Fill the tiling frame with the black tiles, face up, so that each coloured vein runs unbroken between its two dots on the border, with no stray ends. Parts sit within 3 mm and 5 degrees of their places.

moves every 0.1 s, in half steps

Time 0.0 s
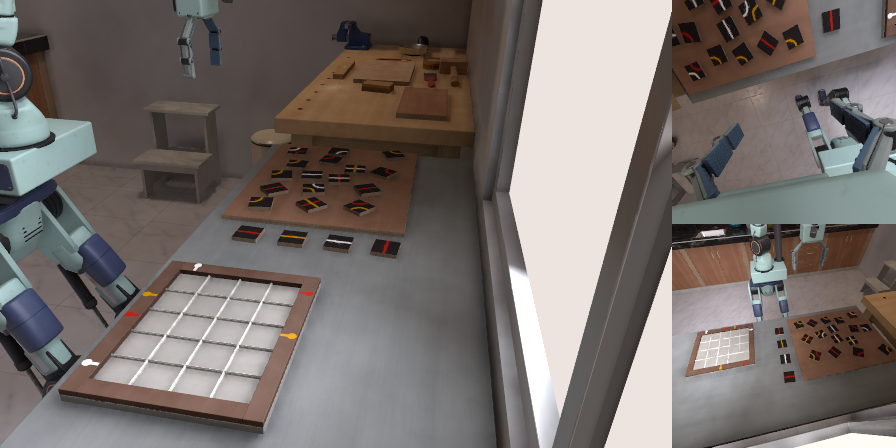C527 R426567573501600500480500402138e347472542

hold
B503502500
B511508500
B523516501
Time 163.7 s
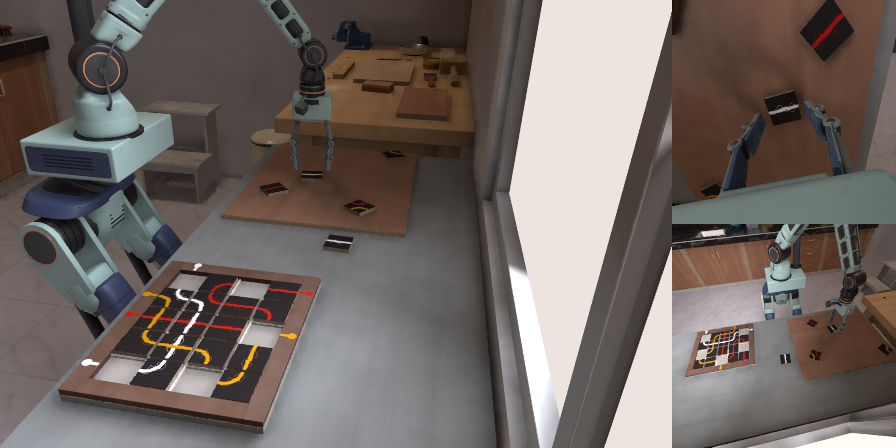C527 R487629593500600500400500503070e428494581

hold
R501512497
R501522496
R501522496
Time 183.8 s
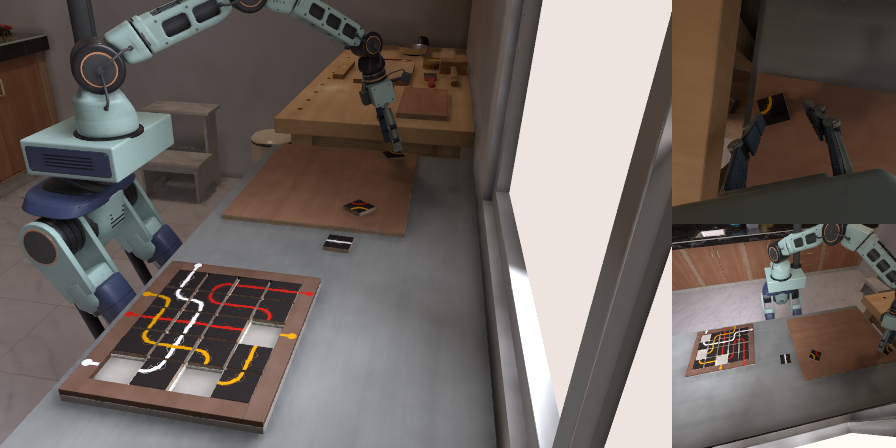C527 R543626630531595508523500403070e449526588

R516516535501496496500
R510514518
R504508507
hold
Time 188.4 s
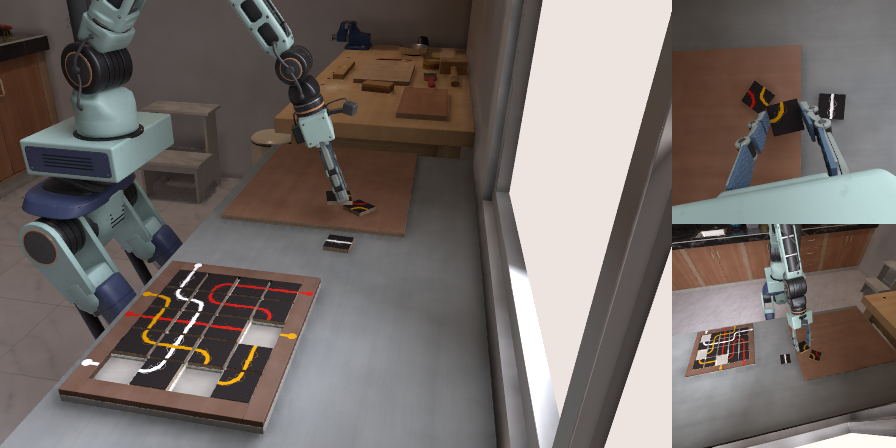C527 R503620527534594502506500400054e423487532

R457500388501506502500
R457500386498506501500
R457500386498506501500e458504432
R458500390500506500500e458508432
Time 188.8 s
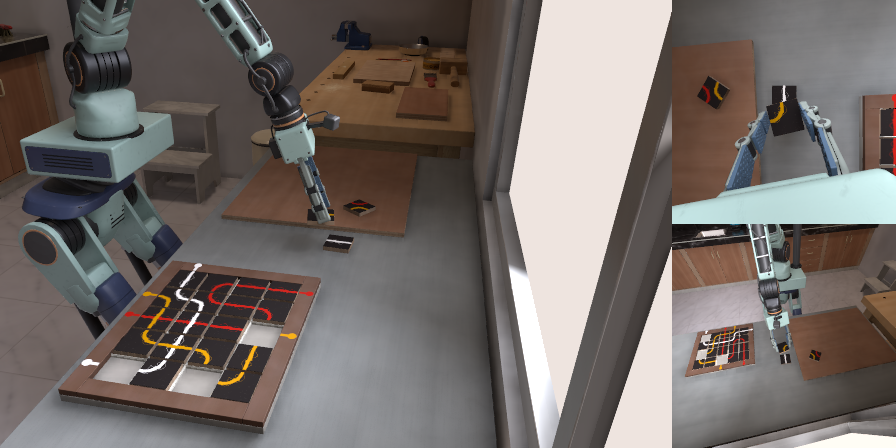C527 R494620502534594500501500400054e415487518

R459500385500506500500
R457502388500506500500
R457502388500506500500
R456502384500508500500
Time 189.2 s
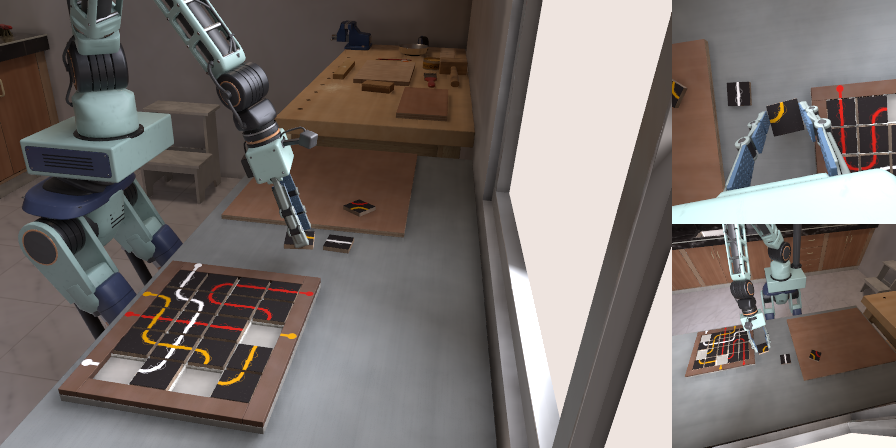C527 R484620478534594499497500400054e406490505

R459502385499508498500
R457502388497506499500
R457502388498506501500
R459504387500506500500
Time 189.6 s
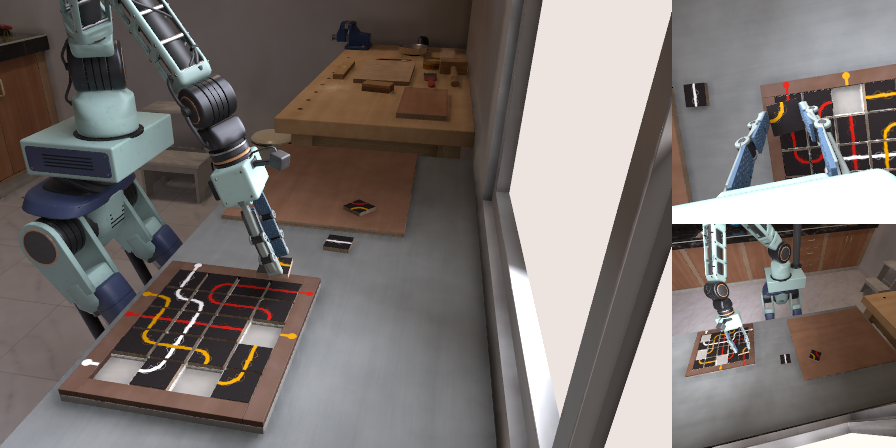C527 R475620453534594497492500400054e398495494

R459506385500506500500
R457506386498506501500
R458504390498506501500
R457506388497506499500
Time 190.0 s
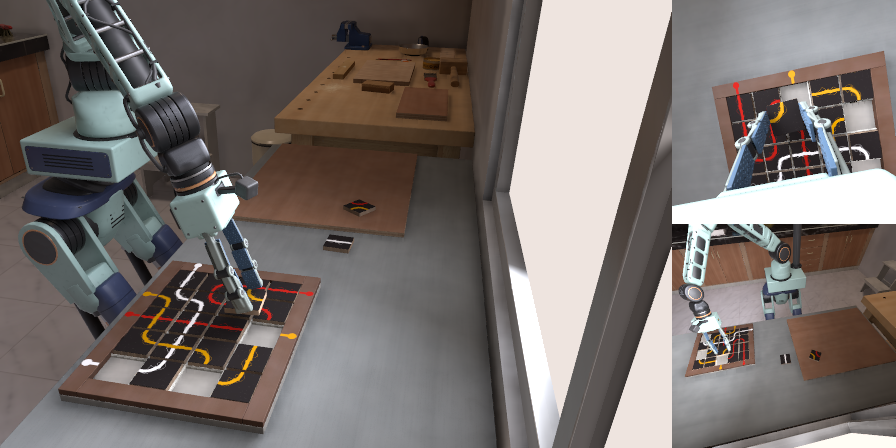C527 R465622428533594496488500401054e392504484

R457510386499508498500
R458512390500508500500
R464512400498506501500
R469512416
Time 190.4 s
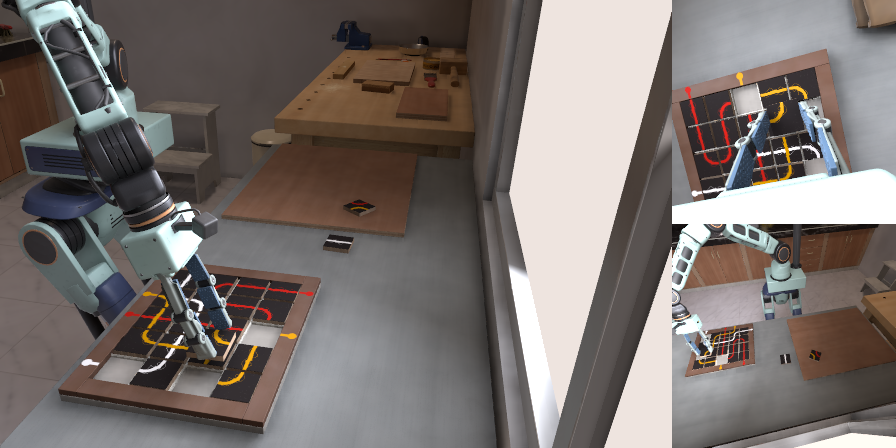C527 R456624406533594495483500401054e389516474

R476514436497504499500
R486514458
R493512479
R497508491498502501500
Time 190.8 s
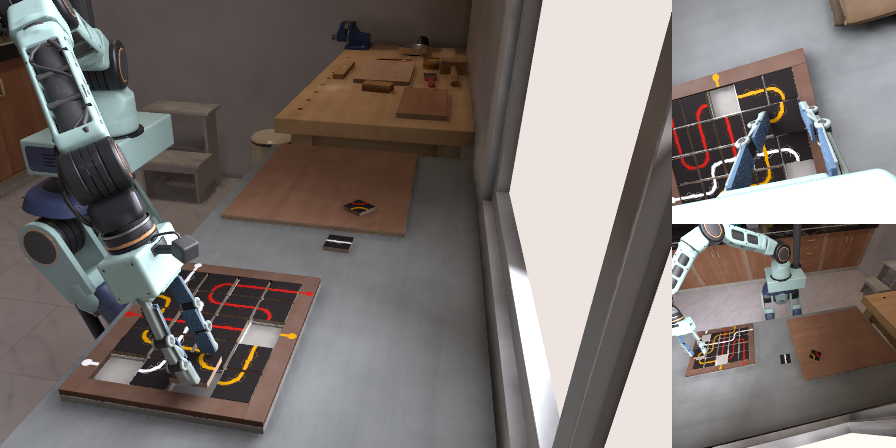C527 R453627398534594494482500402054e389523470

hold
hold
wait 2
R500506500
R502514499
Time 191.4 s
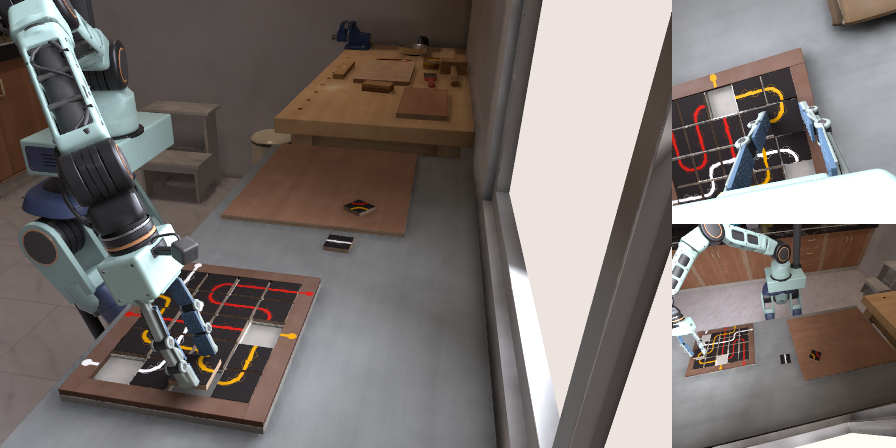C527 R453628398533594493481499402054e389524470

R502520499
R500518500
hold
hold
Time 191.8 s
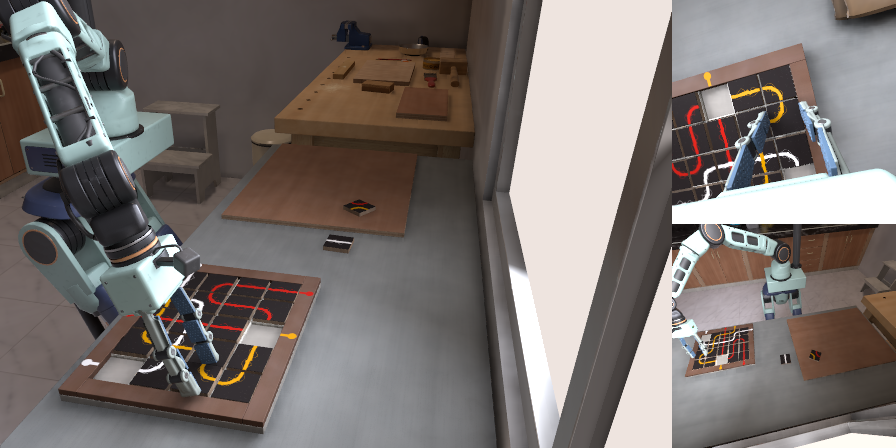C527 R453631397533594493481499402054e389526469

hold
R500500500
R500498500
R500492500
R500486500
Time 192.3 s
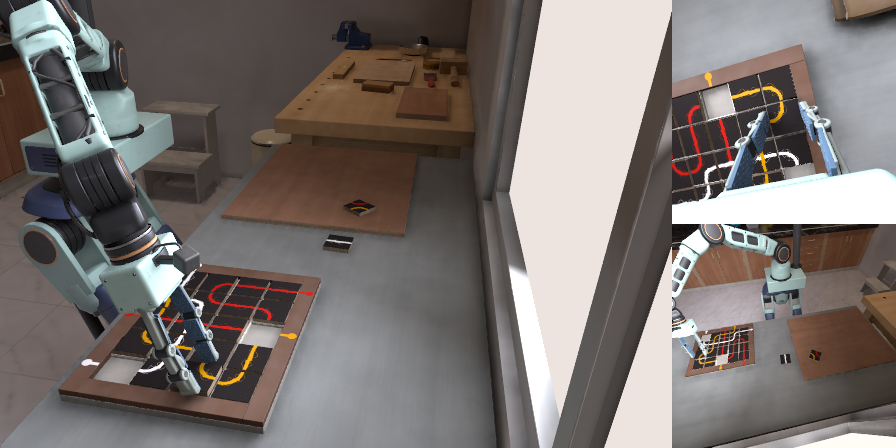C527 R453630397533594493481499402054e389525470

R500490500502500499500
R500496500
hold
hold
hold
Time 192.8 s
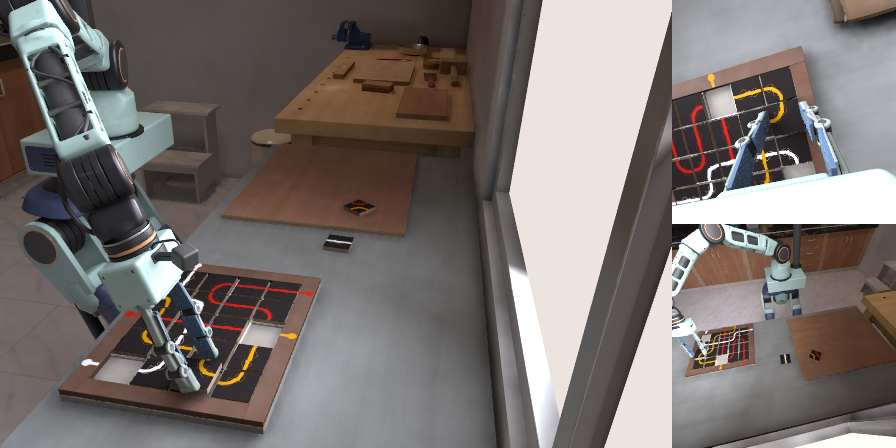C527 R453629397534594494481500402054e389525470

R501502502
R501504502
R500508500
R500512500
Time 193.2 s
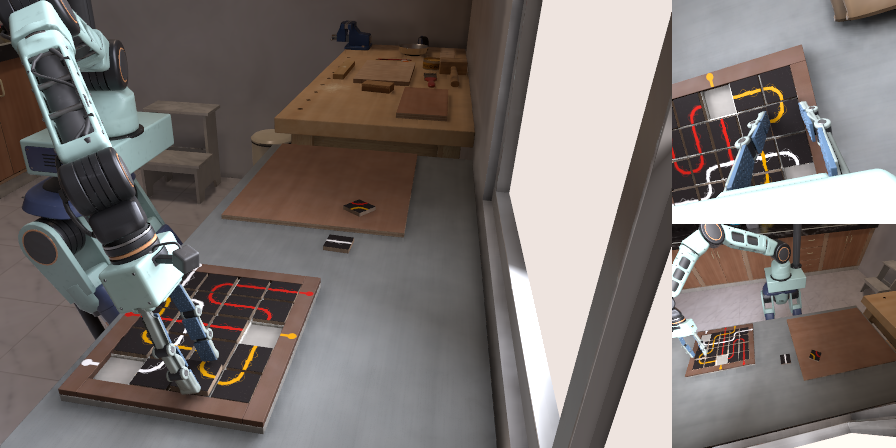C527 R453631397534594494481500402054e389526470

R500508500
hold
hold
R500500500500500500510
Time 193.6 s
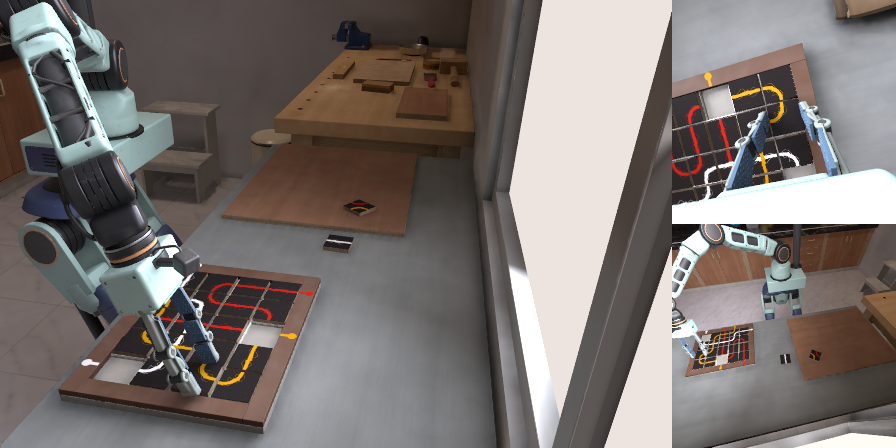C527 R453631398534594494481500402054e389526469

hold
hold
hold
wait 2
R500484500500500500506
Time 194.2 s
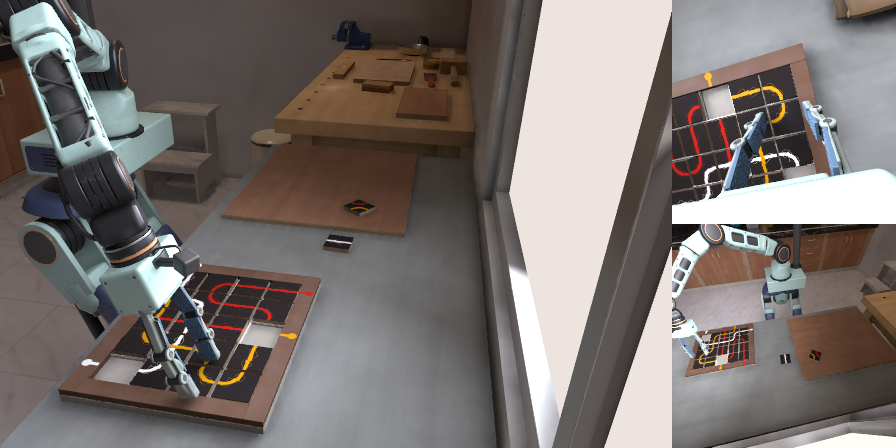C527 R453631398534594494481500402064e389526469

R502468506501502502500
R512462530499504503500
R524472557499508504500
R535478583502510506500
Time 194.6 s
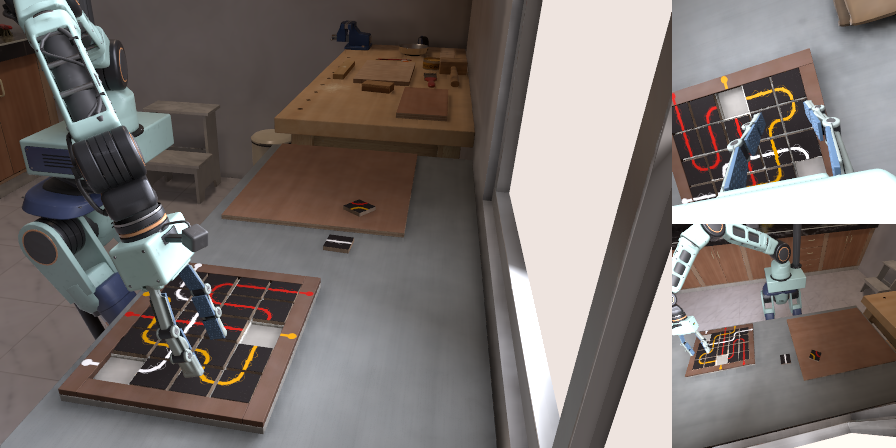C527 R456625404532594492478499402070e391517474

R539484595503512508500e526438546
R541488602503512508500e534442550
R543490601503512508500
R543492601503512508500
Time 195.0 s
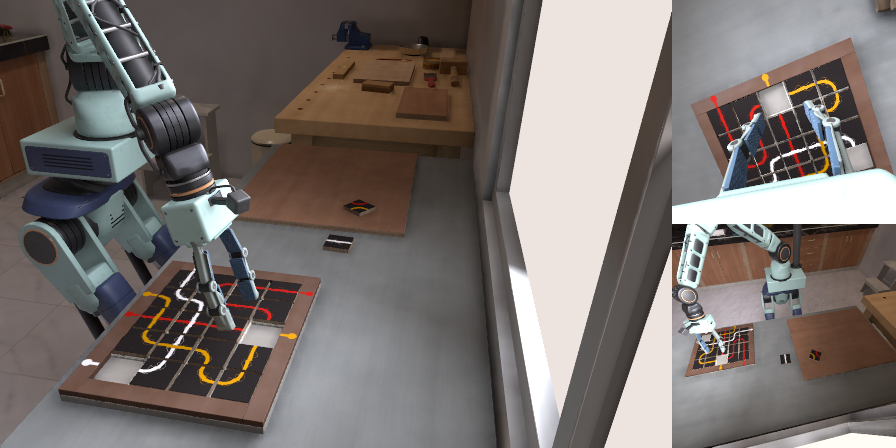C527 R465622425526596491469499405070e398504485

R543494600503512508500
R543496601504512507500
R544496603504512507500
R544498603504512507500
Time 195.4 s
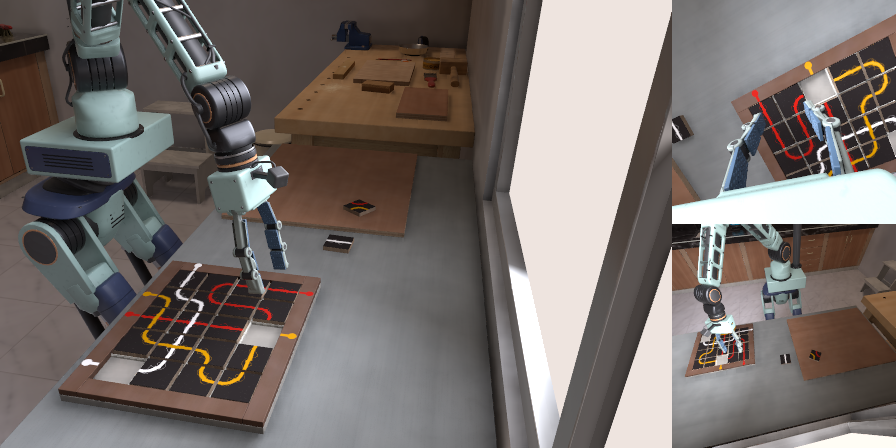C527 R475621447521597491461500408070e408496498

R543498601503512508500
R541500600502512506500
R544500603504512505500
R543500601504512507500
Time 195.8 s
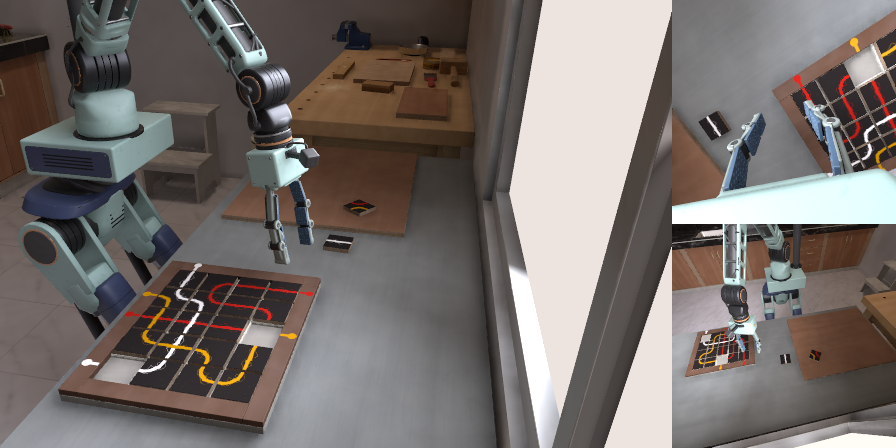C527 R484620469516598491452500412070e418493511

R543502601504510507500
R543502600504510507500
R541502602504512507500
R543504601504512505500
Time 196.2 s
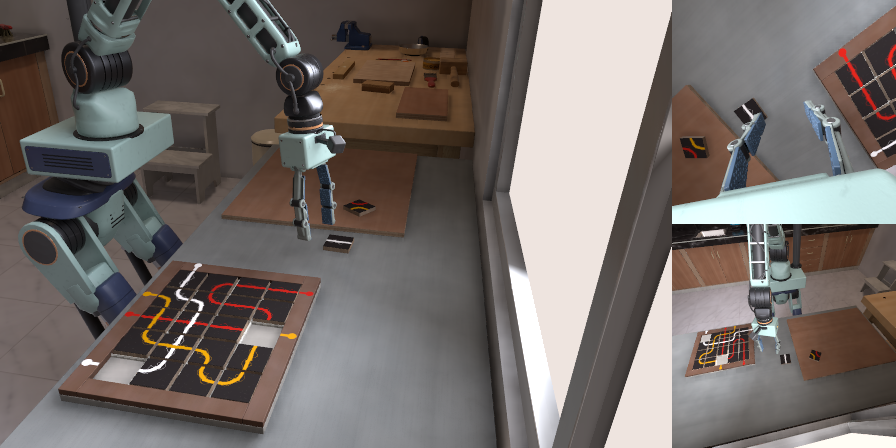C527 R494621491510599493445500417070e426493522

R544506603504512505500
R543506601504512505500
R543506601504512505500
R543508601504512505500
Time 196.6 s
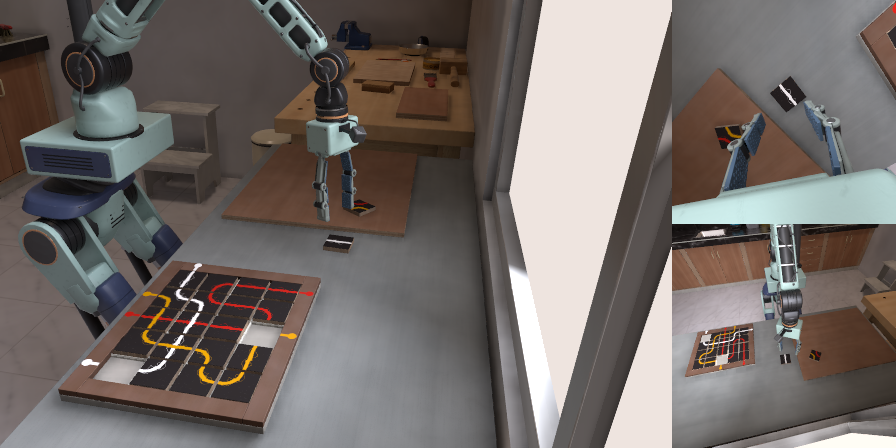C527 R504622514506600495437499422070e434495533

R543512600506512504500
R542514598506512504500e534530533
R537516591506512504500
R532518574505510502500
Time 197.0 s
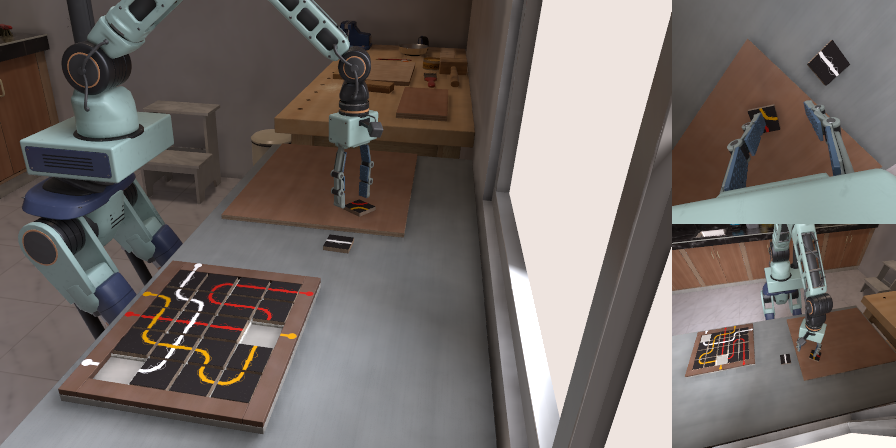C527 R513625535501600498430499428070e442502541

R524518557503508503500
R517518537503504501500
R508516516
R502508506502500499500
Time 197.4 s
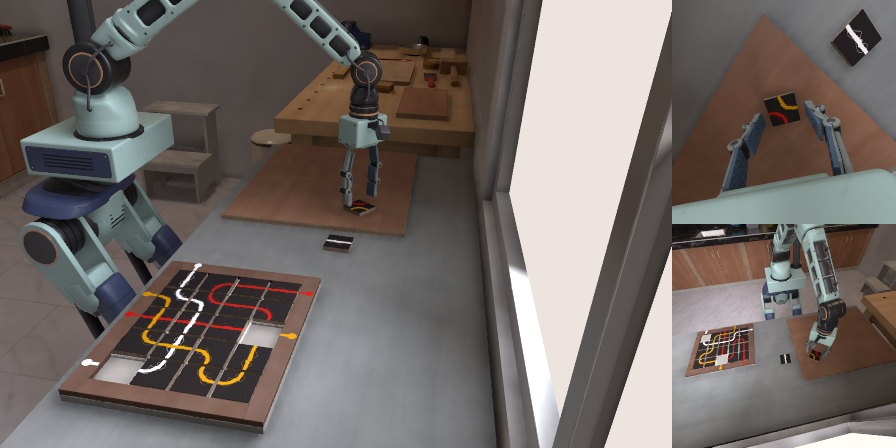C527 R516629543500600499428499431070e446506545

R501502502
hold
hold
hold
R502512499
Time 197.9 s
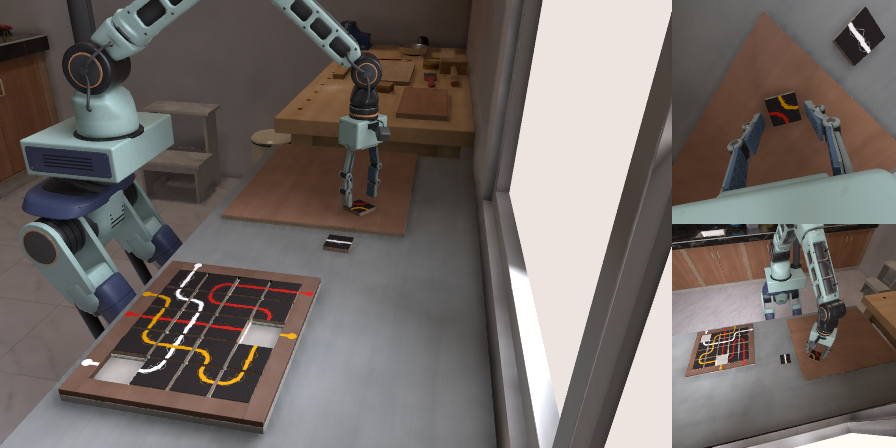C527 R516629544500600500428500431070e446507545

R502524499500502500500
R502522499
R500512500
R500506500
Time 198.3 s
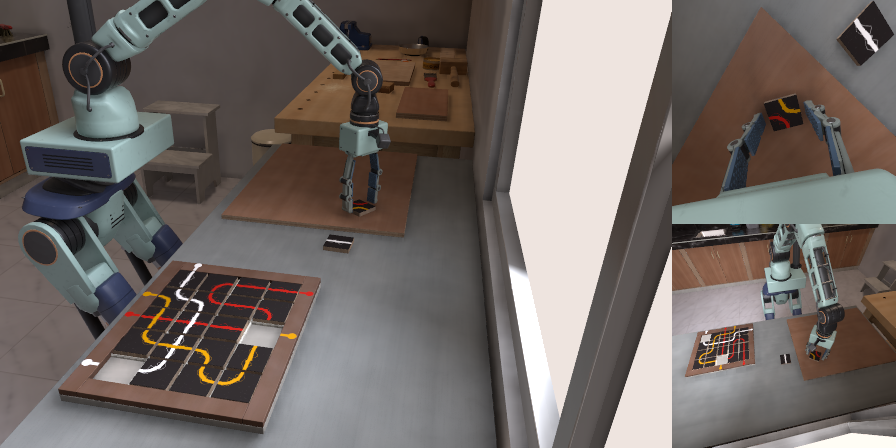C527 R517633544500600500427500432070e448509545

hold
hold
R500498500500500500478
hold
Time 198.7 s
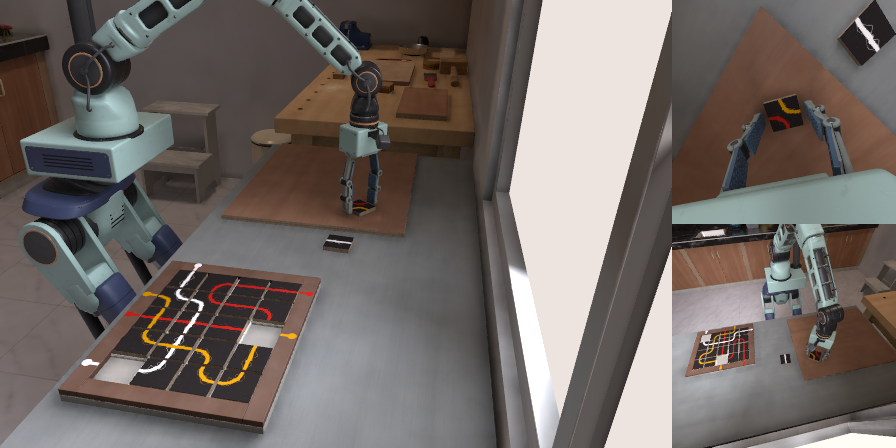C527 R517634544500600500427500432070e448509545

hold
hold
hold
hold
R500500500500500500493
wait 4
